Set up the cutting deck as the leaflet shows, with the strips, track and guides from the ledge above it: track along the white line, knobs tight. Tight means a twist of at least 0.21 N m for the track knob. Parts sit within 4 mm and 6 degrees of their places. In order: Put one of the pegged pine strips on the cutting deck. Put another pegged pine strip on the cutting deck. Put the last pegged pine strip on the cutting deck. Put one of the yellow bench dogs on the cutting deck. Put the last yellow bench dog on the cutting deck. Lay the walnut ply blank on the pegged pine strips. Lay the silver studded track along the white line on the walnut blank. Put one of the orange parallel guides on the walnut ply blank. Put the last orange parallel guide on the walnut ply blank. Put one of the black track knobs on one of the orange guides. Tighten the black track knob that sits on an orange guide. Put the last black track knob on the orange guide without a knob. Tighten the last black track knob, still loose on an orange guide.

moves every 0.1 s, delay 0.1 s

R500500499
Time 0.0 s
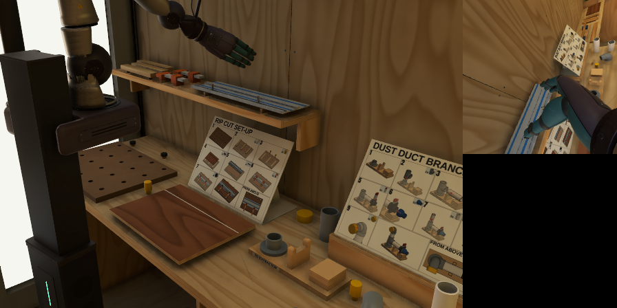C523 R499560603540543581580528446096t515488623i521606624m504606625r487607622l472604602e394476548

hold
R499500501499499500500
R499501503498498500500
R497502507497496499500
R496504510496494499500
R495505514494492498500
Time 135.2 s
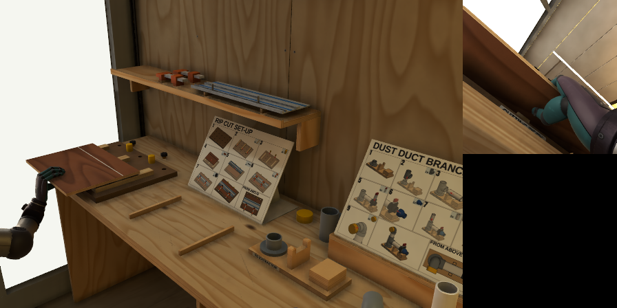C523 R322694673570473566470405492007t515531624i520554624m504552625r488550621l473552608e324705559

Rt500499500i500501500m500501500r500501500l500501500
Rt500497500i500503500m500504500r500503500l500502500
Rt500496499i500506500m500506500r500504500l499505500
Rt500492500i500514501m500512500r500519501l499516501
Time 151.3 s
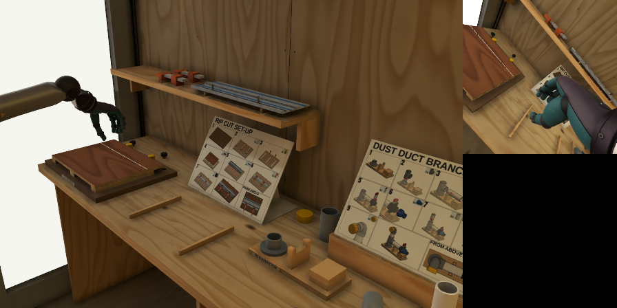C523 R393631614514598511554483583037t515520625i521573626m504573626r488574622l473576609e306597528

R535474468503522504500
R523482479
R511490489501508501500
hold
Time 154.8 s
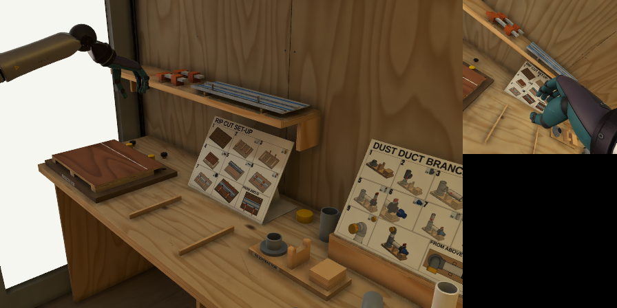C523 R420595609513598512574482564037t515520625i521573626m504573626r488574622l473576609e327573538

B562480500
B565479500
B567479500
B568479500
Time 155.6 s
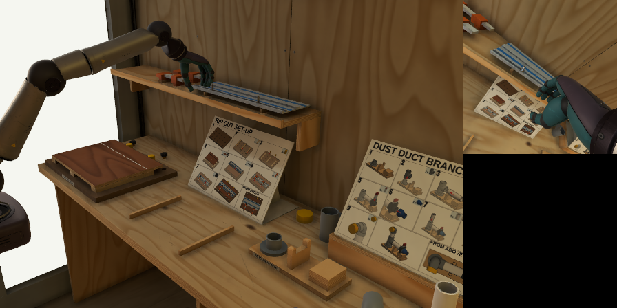C523 R469595631513598512574483564037t515520625i521573626m504573626r488574622l473576609e372572557

B549485500
B541487500
B532490500
B522493500
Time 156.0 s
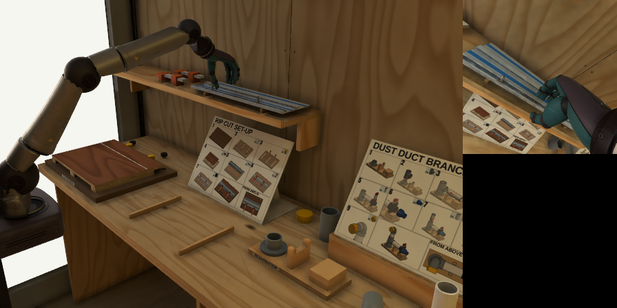C523 R491595640513598512574483564037t515520625i521573626m504573626r488574622l473576609e395572567

B511496500
hold
hold
hold
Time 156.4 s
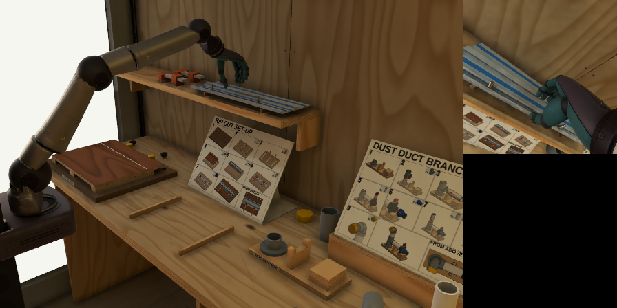C523 R495595641513598512574483564037t515520625i521573626m504573626r488574622l473576609e398572568

hold
hold
hold
hold
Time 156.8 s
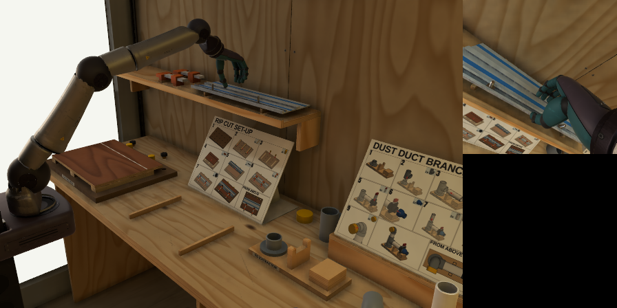C523 R495595642513598512574483564037t515520625i521573626m504573626r488574622l473576609e398572568

R501508500
R503517500
R505525501499500500500
R505526501
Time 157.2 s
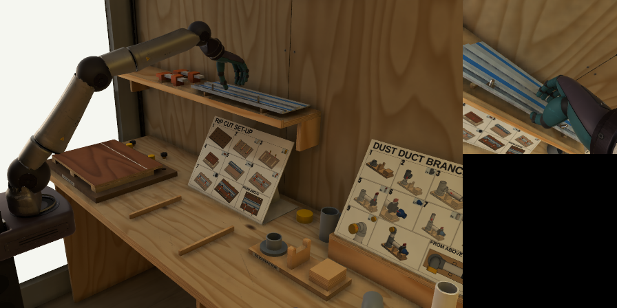C523 R495598642513598512574482564037t515520625i521573626m504573626r488574622l473576609e398572568

R504522501
R502517500
R500512499
R499510499
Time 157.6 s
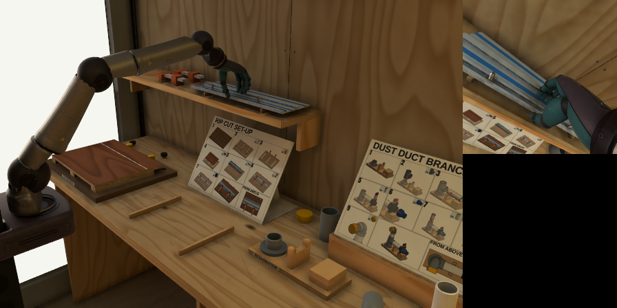C523 R497606642513599511574483565037t515520625i521573626m504573626r488574622l473576609e399573568

hold
hold
hold
Rt500506500i500494500m500494500r500494500l500496500
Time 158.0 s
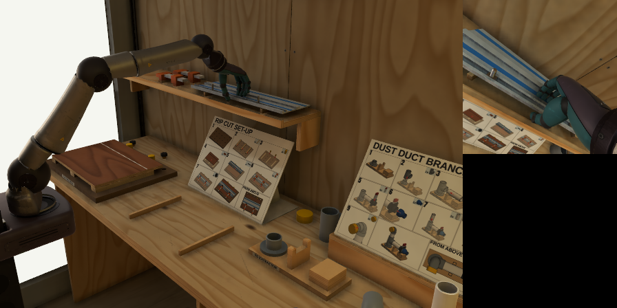C523 R497607642513599511574483565037t515520625i521573626m504573626r488574622l473576609e398573567

hold
R499500499i500494500m500494500r500494500l500496500
Rt500505500i500494500m500494500r500494500l500496500
Rt500505500i500494500m500494500r500494500l500495500
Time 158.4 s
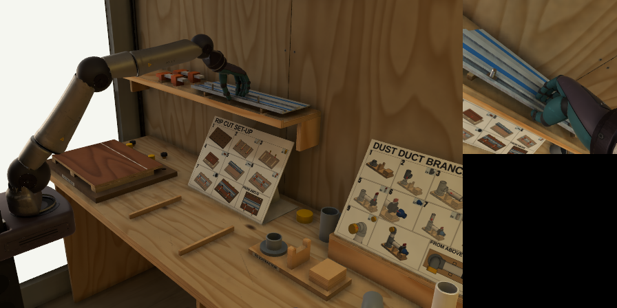C523 R497607642513599511574483565025t515527625i521566626m504567626r488566622l473571609e398573567

Rt500505500i500494500m500494500r500494500l500495500
Rt500500499i500498499m500494499r500494500l500495500
Rm500493499r500494500l500495500
Rt500505499i500496499m500498499r500499499l500491500
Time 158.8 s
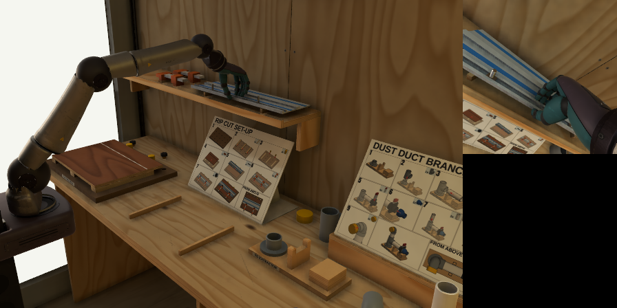C523 R497607642514598511574482565020t515528624i521563625m504563626r487560622l473565609e398573567

Rt500511498i500493499m500498499r500498499
Ri500494499r500498499
Rm500497499r500499500
Rt501510498i500493498r500498499
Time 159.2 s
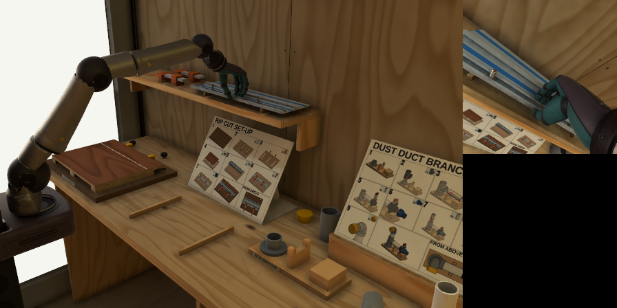C523 R497607642514598511574483565017t515530624i521562626m504563626r487560621l473557609e398573567

Rt501512497i500492498m500496498
Rt501513496
R498501498t501514496i499491497
R495501495
R491501491t501515496i499489497m500495499
R487501487
R484501485
R483502484t501512496i500487496m500493497
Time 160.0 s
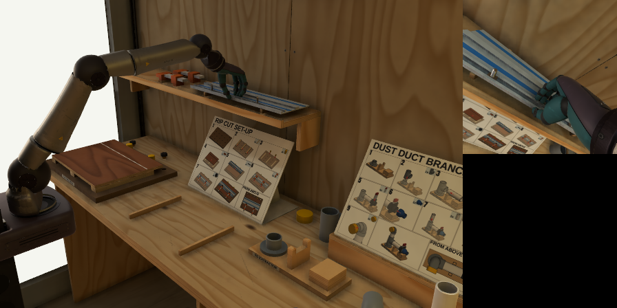C523 R495607640514598511574482565017t515532624i521564627m504564626r487561622l473557609e395570565

R483502485
R483502484
R483502485
R484501485
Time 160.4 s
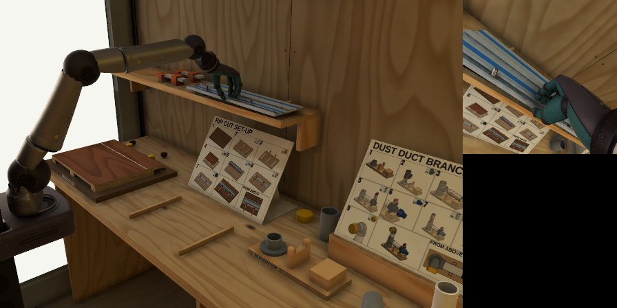C523 R490607636514598511574482565016t516531624i521563626m504563626r487559621l473557609e389566561

R485501486
R489500489
hold
Rt500514496i499489496m500496499
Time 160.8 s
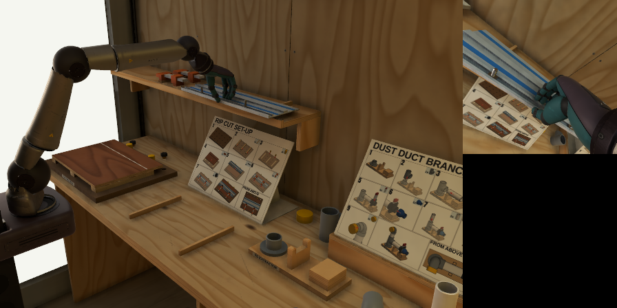C523 R486607633514598511574482564016t516531624i521562626m504562625r487559621l473557609e386564559

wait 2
Rt500507498i500495498m500498499
Rt501500500i501500500m500500499r500499500
Rt500498500i500503501m500502500r500502500l500502500
Rt500496500i500504500m500504500r500505500l500505500
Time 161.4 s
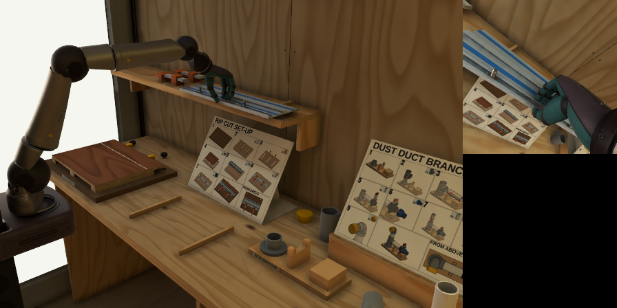C523 R485607632513599511574483565017t515530624i521562626m504562625r487559621l473557609e385563559

Rt500490500i500511500m500510500r500509500l499514500
Rt500492500i500511499m500511500r500510500l500514500
Rt500495500i500507499m500506500r500509500l500511500
Ri500501499l501506500
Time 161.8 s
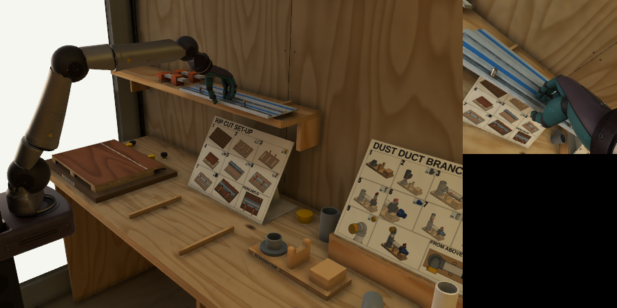C523 R485607632513599511574483565035t515522624i521572626m504571625r487568621l472569610e386563559

Ri500498500
hold
hold
hold
R496499498505500494500t500503500i500499500r500498500l500498500
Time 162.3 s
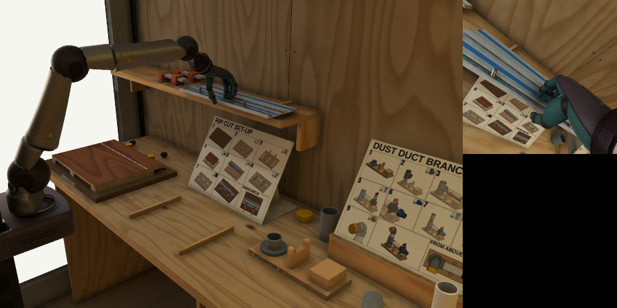C523 R485607632513599511574483565037t515521624i521572625m504573625r487573621l473575610e386563559

R494499496510501488500t500508499i500497500m501498500
R492500494515501483500t500503500i500499500m500499500
R493501494517501482500t500506499i500496500m500498500
R495504495517501481500t500497500i500501500
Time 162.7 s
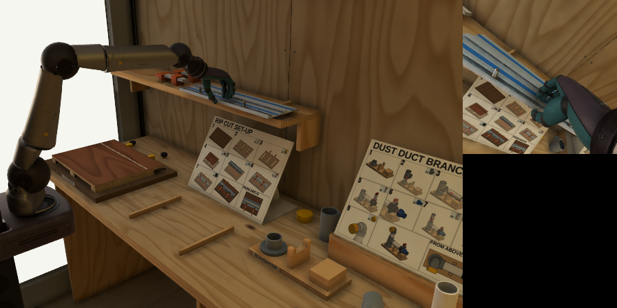C523 R484607632525595521572468562030t515526624i521571625m504572625r487571621l473573610e380561555

R497506496517501481500i500501500
R498508497516501481500
R499507496516501481500
R499505496517501481500
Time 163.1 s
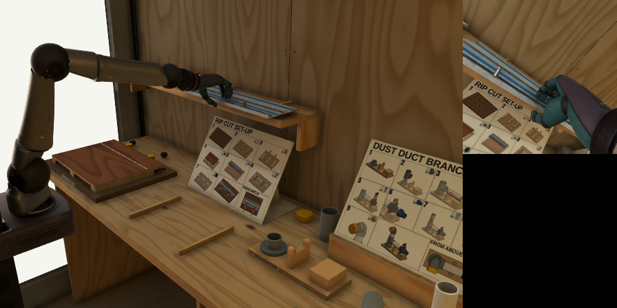C523 R484609632543582536563443554032t515524624i521571625m504571625r487571621l473573610e378560545

R499503496518500480500
R499501497518500480500
R500501499518500480500
R503500503515500484500
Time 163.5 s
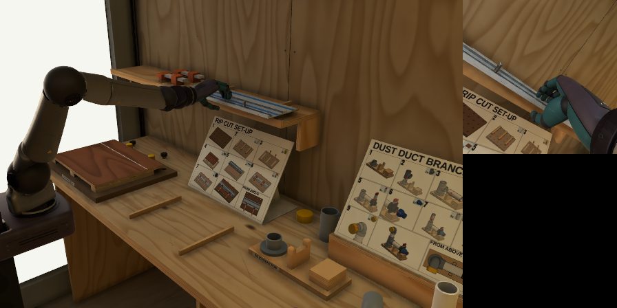C523 R485610632559564549549423542033t515523624i521571625m504571625r487571621l473573610e392571526

R505501506511499488500
R505501506507499493500
R502501504
hold
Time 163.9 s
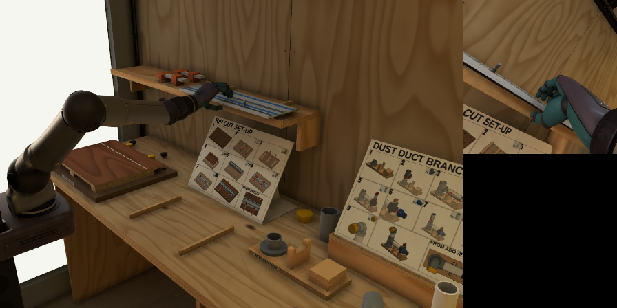C523 R487610633566550555538413533033t515523624i521571625m504571625r487571621l473573610e404585518

Rt500503500i500495500m500495500r500495500l500496500
hold
Rt500503500i500495500m500495500r500495500
Rt500503500i500495500m500495500r500495500l500495500
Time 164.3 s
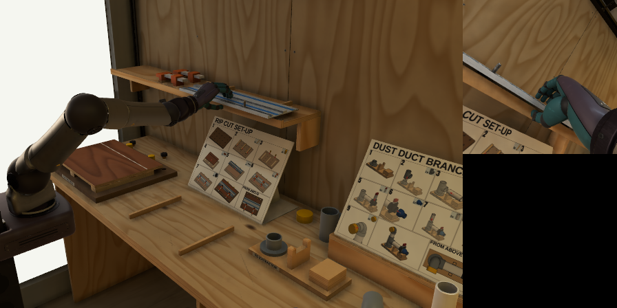C523 R487610634567549556537413532026t515526624i521567625m504566625r487567621l473570610e405586517

Ri500495500m500495500r500495500l500495500
Rt500503500i500495500m500495500r500495500l500494499
Rt499503500i500495500m500495500r500495500l500494499
Rt499503500i500495500m500495500r500495500l500494500
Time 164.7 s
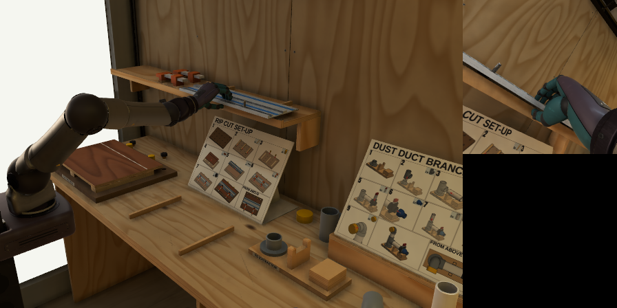C523 R487610634567549556537413532017t516528624i521561625m504561625r487561622l473564609e405586517

Rt500503500i500495500m500495500r500495500
Rt500504500i500494500m500495500r501500500l500496500
Ri500494500m500495500l500495500
Rt500500501i500498499m500499499r500499499l500493500
